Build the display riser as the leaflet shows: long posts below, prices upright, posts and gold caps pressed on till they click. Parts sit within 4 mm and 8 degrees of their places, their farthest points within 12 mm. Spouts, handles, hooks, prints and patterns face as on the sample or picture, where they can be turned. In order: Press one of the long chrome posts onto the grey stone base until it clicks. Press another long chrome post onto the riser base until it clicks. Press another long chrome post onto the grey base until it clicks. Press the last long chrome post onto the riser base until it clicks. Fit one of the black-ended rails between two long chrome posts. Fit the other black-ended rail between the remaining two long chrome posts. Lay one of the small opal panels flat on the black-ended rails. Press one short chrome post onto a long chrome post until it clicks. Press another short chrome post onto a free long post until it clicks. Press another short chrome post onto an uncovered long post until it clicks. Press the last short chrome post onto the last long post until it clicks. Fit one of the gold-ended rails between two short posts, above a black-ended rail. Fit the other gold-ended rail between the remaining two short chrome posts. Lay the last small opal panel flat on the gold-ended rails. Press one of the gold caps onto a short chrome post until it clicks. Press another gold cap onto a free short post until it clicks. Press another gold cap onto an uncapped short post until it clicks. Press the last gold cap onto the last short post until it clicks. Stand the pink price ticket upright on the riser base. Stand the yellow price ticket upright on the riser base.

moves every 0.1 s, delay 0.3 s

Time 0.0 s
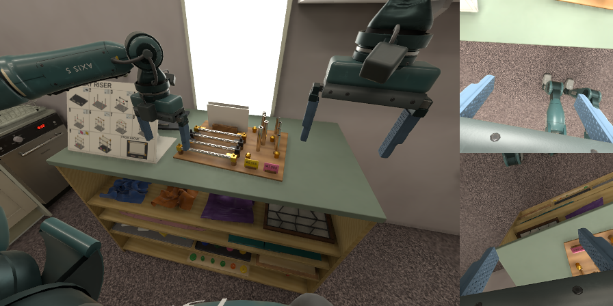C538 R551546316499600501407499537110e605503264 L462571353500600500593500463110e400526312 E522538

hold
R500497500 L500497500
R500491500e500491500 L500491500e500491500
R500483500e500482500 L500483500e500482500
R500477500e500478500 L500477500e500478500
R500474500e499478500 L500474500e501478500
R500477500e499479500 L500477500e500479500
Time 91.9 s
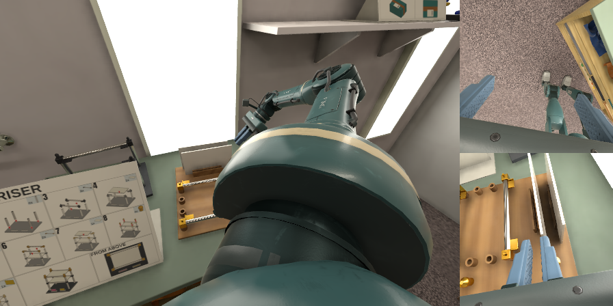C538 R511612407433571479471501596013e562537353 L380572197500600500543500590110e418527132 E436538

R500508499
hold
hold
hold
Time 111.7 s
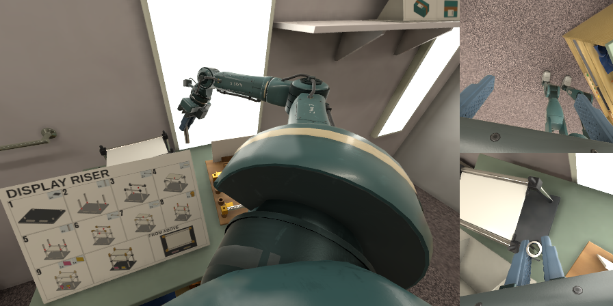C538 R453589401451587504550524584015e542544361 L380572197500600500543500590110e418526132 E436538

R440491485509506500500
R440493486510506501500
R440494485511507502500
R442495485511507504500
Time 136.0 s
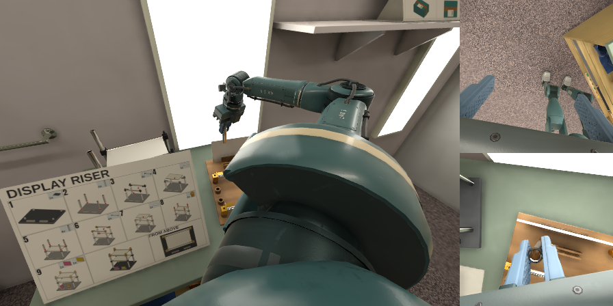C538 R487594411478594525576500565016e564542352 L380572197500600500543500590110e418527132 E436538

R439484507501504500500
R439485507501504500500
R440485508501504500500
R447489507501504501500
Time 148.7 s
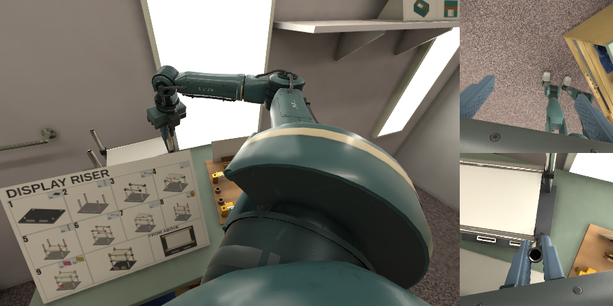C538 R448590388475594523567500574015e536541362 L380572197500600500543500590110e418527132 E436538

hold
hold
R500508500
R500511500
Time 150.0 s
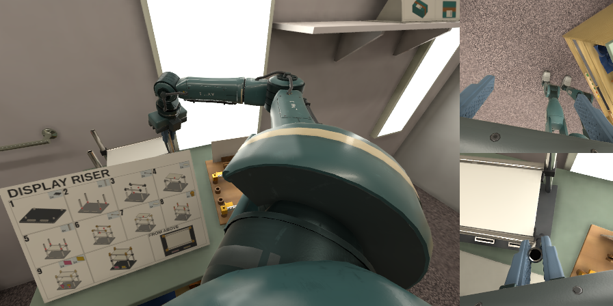C538 R448592388475594523567500574015e536542362 L380572197500600500543500590110e418527132 E436538

hold
hold
hold
hold
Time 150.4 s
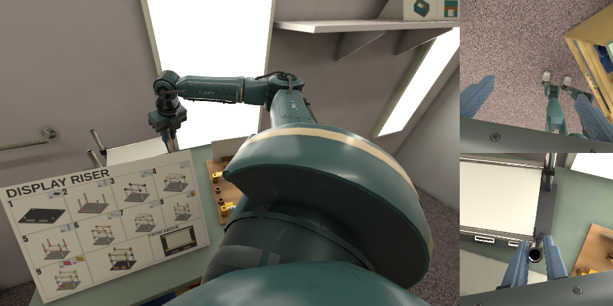C538 R448592388475594522567500575029e536542362 L380572197500600500543500590110e418527132 E436538

hold
R501494500
R500487500
R500475500
R502467500500499500500
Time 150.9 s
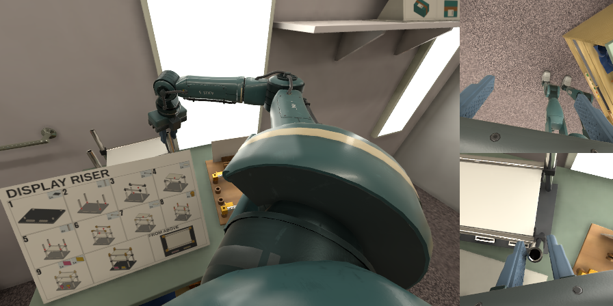C538 R449590388475594522567500574029e537542362 L380572197500600500543500590110e418527132 E436538

R509471500498495499500
R518484500495490498500
R530506499492483496500
R541526498490477494500
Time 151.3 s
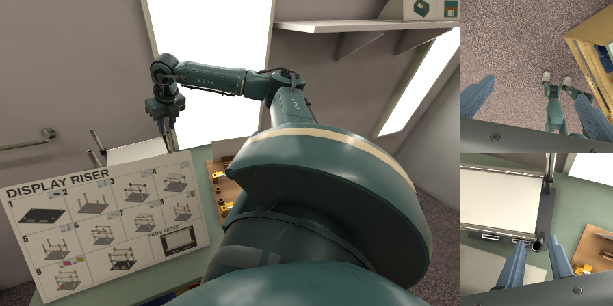C538 R451579388475595519563501578029e537540362 L380572197500600500543500590110e418527132 E436538

R547537498488474494500
R549541498487473494500
R550542498487473494500
R551542498488472494500
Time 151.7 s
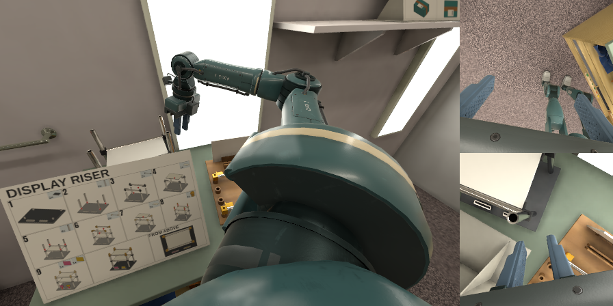C538 R469590387481598495533512594029e548541359 L380572197500600500543500590110e418527132 E436538

R552541498488472493500
R550540498488473493500
R542538498490477495500
R533534496492482496500
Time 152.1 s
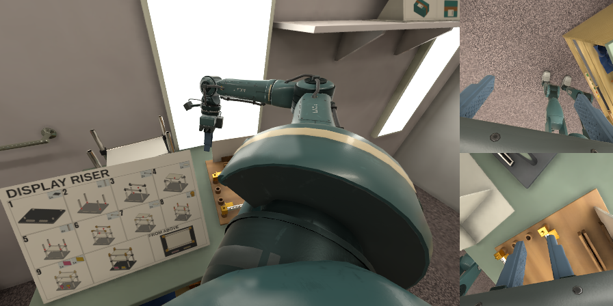C538 R489606386495596473499527596029e553543357 L380572197500600500543500590110e418527132 E436538

R520524496496490498500
R509515496499496499500
R503507498
hold
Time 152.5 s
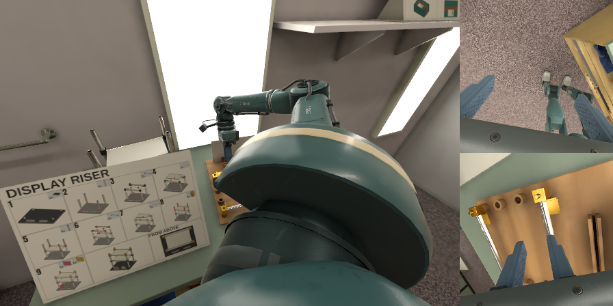C538 R504621385509592462476539589029e552544358 L380572197500600500543500590110e418527132 E436538

R500500500500500500500
hold
R500500500
R502504502
R505509504
R509516507500499499500
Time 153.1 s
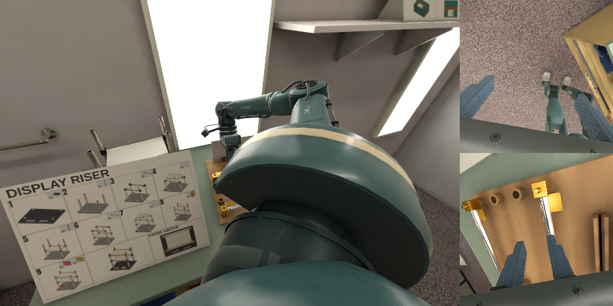C538 R505622384510592462476540589029e552545358 L380572197500600500543500590110e418527132 E436538

R511522508
R509523504
R507522498
R505517496
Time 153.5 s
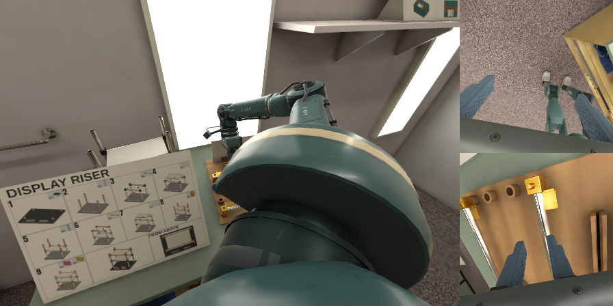C538 R508628386511592462475540588029e549546359 L380572197500600500543500590110e418527132 E436538

R502511497
R500505498
hold
hold
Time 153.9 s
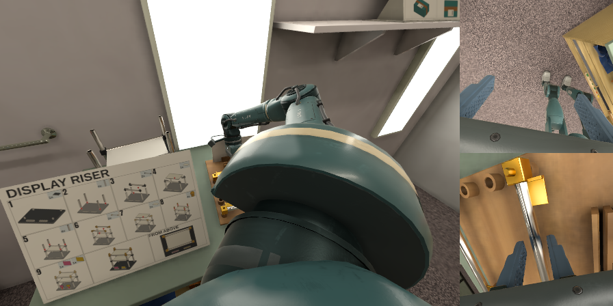C538 R510636386511592462475540588029e548548359 L380572197500600500543500590110e418527132 E436538

R500500500500500500471
hold
R500500500
hold
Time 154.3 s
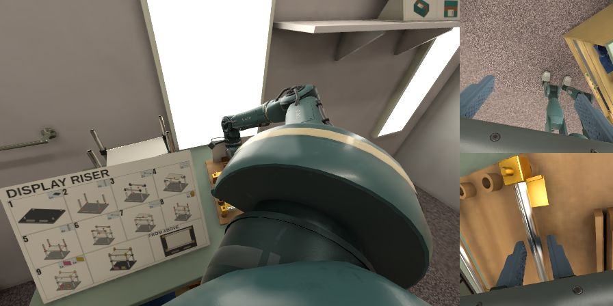C538 R510637385511592462475540588028e548548359 L380572197500600500543500590110e418527132 E436538

hold
hold
R500495500
R500490500
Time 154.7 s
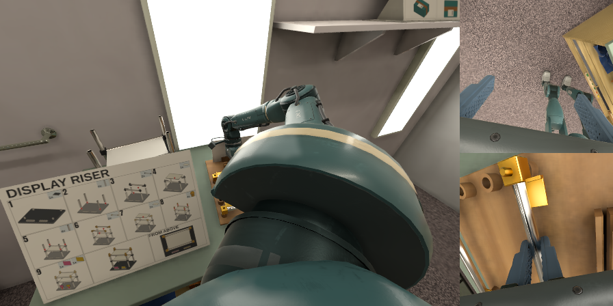C538 R510637385511592462475540588013e548548359 L380572197500600500543500590110e418527132 E436538

R500481500
R500471500
R500462500
R500455500
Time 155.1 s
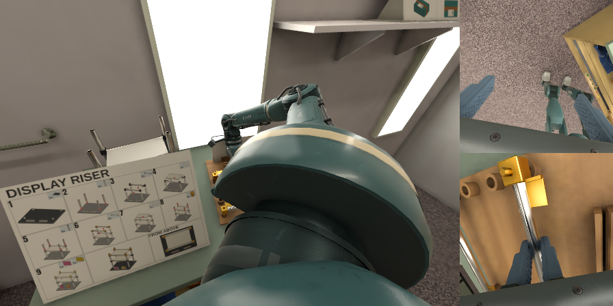C538 R510632385511592462475540588013e550546358 L380572197500600500543500590110e418527132 E436538

R499451500500501500500
R497449501499503500500
R490455503499508500500
R482463505500515500500
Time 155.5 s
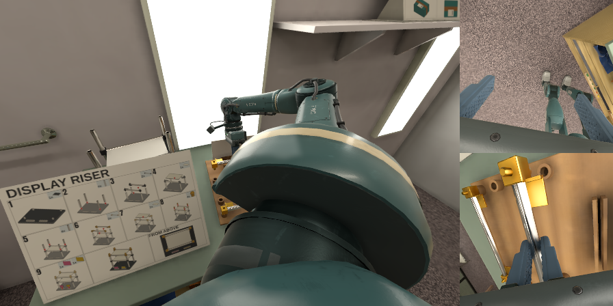C538 R510613386510592462476539589013e557543356 L380572197500600500543500590110e418527132 E436538

R472474507500524500500
R464481510499531500500
R460485511499533500500
R460486512500534500500
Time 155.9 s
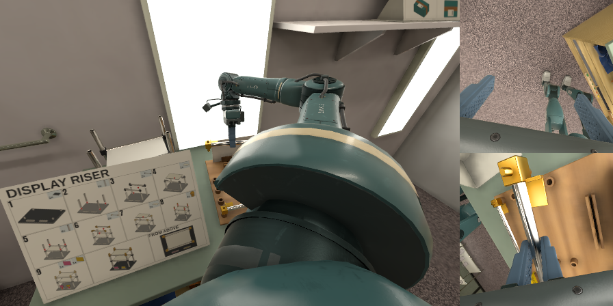C538 R503597388501592461497539592013e556542356 L380572197500600500543500590110e418527132 E436538

R461486512500535500500
R461486513500535500500
R460486513500535500500
R461485514500535500500
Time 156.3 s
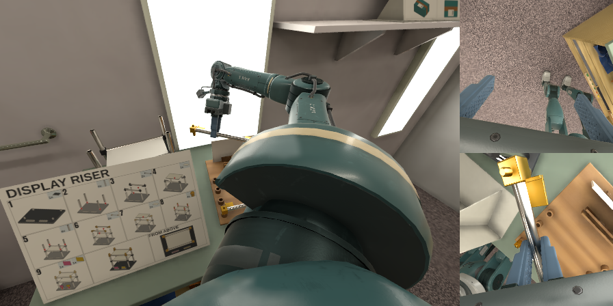C538 R485590393482592464543540581013e549543359 L380572197500600500543500590110e418527132 E436538

R462485514500535500500e487496503 Le500501500
R462486514500535500500
R463485514500535500500
R463486514500535500500
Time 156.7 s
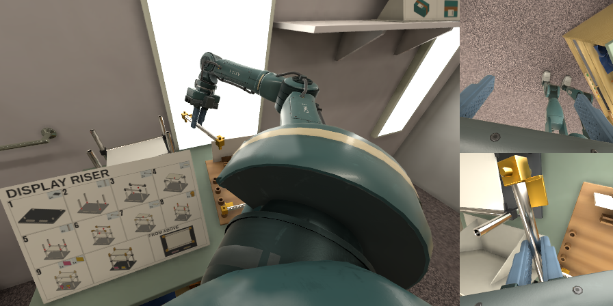C538 R466583399465592481581540543013e542542361 L380572197500600500543500590110e418527132 E436538

R464486514500535500500
R464485514500535500500
R464485514500535500500
R465486515500535501500
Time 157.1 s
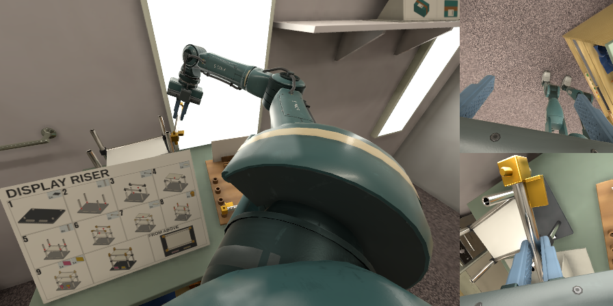C538 R451578405461592499592539502013e533541362 L380572197500600500543500590110e418527132 E436538

R466486514500535501500
R466486514500534500500
R467488513500534500500
R469491512500532500500
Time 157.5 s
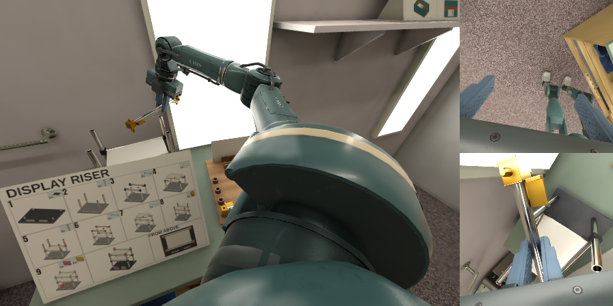C538 R436572411465592519580540455013e518538362 L380572197500600500543500590110e418527132 E436538

R476500510500525500500
R484509507500518500500
R492513504500510500500
R497512501
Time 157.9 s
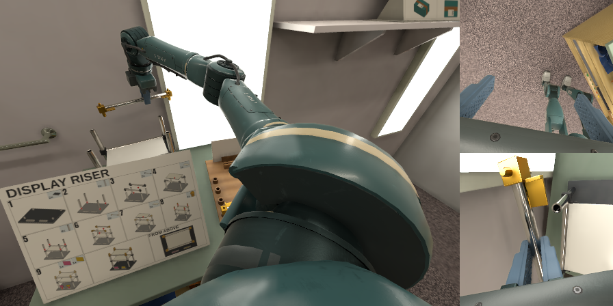C538 R423569416478592532551539424013e496534357 L380572197500600500543500590110e418527132 E436538

R500507500500501500500
hold
hold
R497501495
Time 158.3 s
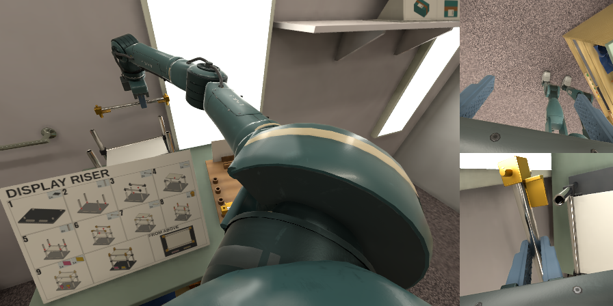C538 R420573417481592535544539419013e491535355 L380572197500600500543500590110e418527132 E436538

R493503489500500501500
R489506483
R486508480e501501500
R487509482
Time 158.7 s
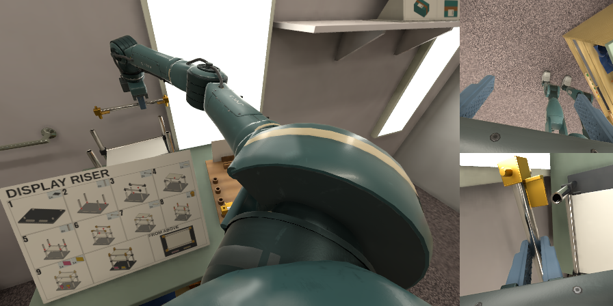C538 R419574415481592535544540419013e491535355 L380572197500600500543500590110e418527132 E436538

R492509488500500501500
R497511494
R499511499
R500512500
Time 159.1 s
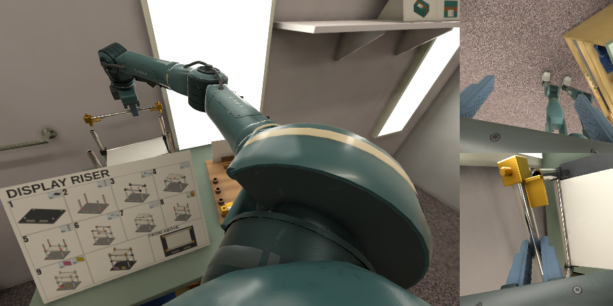C538 R414578408481592535543540419013e492537355 L380572197500600500543500590110e418527132 E436538

R500512499
R500511500
R500509500
hold
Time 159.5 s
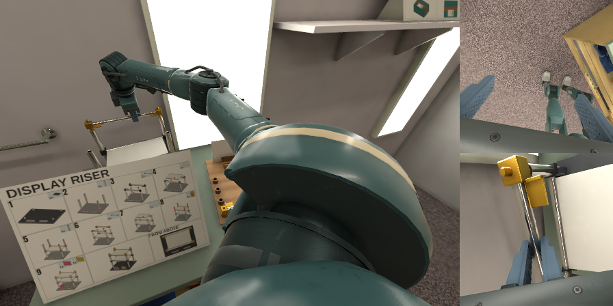C538 R414584407480591535543540419013e492539356 L380572197500600500543500590110e418527132 E436538

hold
hold
R500508501500500499508
R500510501
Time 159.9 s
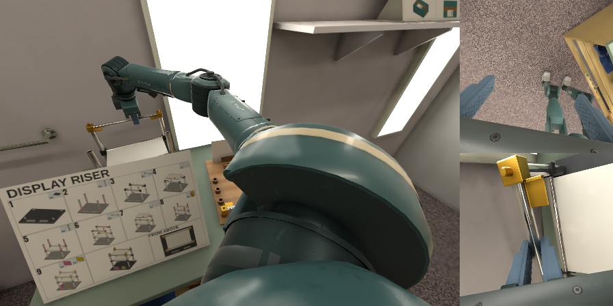C538 R413585407480591535543541419013e492540356 L380572197500600500543500590110e418527132 E436538

R500511500
R500510501499500499508
R500506501
R500503501499500499513
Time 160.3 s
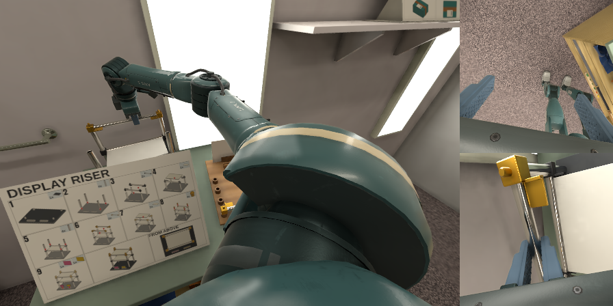C538 R413585408479591536543541420014e492540356 L380572197500600500543500590110e417527132 E436538

R500500500
R500495500
R500495499
hold
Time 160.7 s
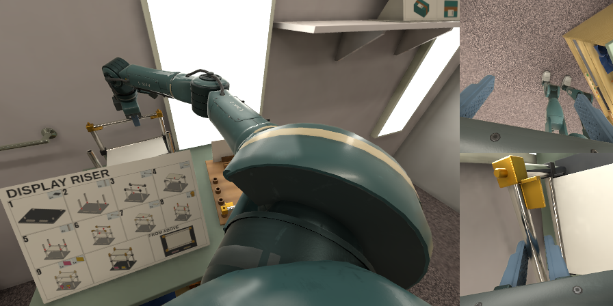C538 R414585407480592535543540419027e493540356 L380572197500600500543500590110e418527132 E436538

hold
hold
R501495498
R502489496
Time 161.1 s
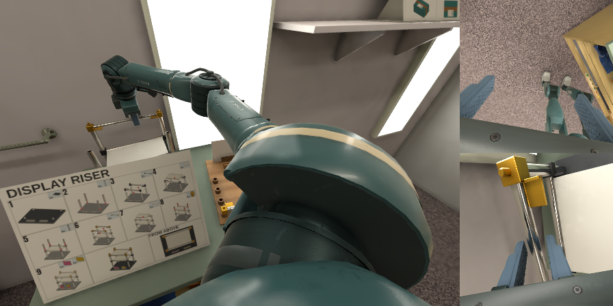C538 R414584407480592535543540419027e492540356 L380572197500600500543500590110e418527132 E436538

R504479494
R506470493
R511469491499500499500
R519475489497501499500
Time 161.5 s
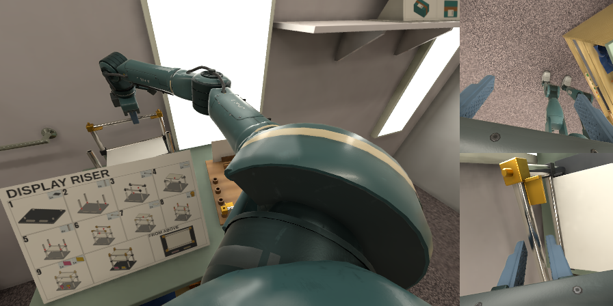C538 R414579406480592535543540419027e494538356 L380572197500600500543500590110e418527132 E436538

R531490486495502498500
R542505483494502498500
R550516480493502497500
R554521479492503497500
